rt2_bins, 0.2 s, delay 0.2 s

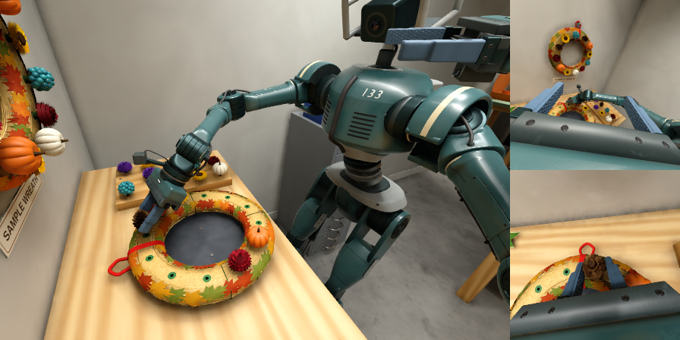R 680 -29 76, 66 11 -74, 16 -99 0, 37. L 309 218 470, 71 -70 -7, -70 -71 12, 110. Base. Camera 649 443 473, -42 -75 -51, -89 46 5

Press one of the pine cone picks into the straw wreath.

0 128 128 119 128 128 128 191 128 128 128 128 128 128 0 128 128 128
